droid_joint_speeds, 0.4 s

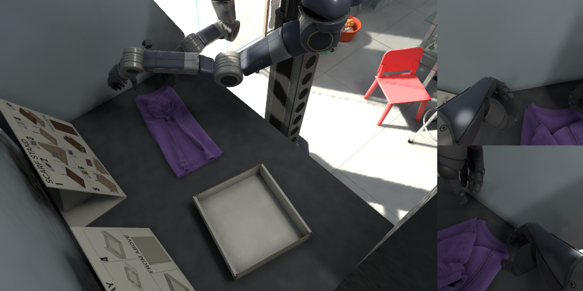R joints -46 -16 25 123 -34 -104 96, 333 -267 808, 19 2 -98, 17 -99 2, 36, tips 15 21 124, 21 72 125, 4 72 125, -13 73 122, -27 74 109. L joints -47 60 14 38 16 -68 -32, 481 -288 873, -15 -9 -99, -36 93 -3, 36, tips 15 -21 124, 21 -72 125, 4 -73 125, -13 -73 122, -28 -75 109. Torso joints 559. Base. Camera 772 646 1738, -34 -47 -82, -77 64 -4

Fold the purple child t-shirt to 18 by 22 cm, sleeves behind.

[0.08, 0.21, -0.01, -0.15, -0.09, -0.21, 0.27, 0.63, 0.000, 0.000, 0.000, 0.000, 0.000, 0.000, 0.000, 0.000, 0.000, 0.000, 0.000, 0.000, 0.000, 0.000, 0.000, 0.00, 0.00, 0.00, 0.00, 0.00, 0.00, 0.00, 0.62, 0.000, 0.000, 0.000, 0.000, 0.000, 0.000, 0.000, 0.000, 0.000, 0.000, 0.000, 0.000, 0.000, 0.000, 0.000, 0.000, 0.000, 0.000, 0.000]
